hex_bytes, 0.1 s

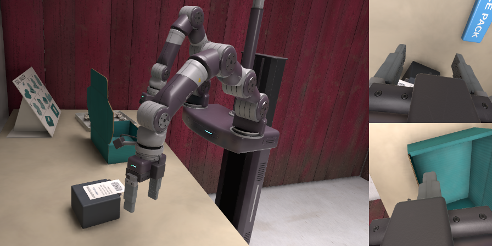R -121 390 1177, -18 98 -11, -84 -21 -50, 0. L -62 422 641, -5 100 -5, -56 -7 -83, 80. Base. Camera 551, 3 30 95, 99 -11 0

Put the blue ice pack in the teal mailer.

7FA7FB7FD800800800FFD8007F97F78008008002528FA8F37FE
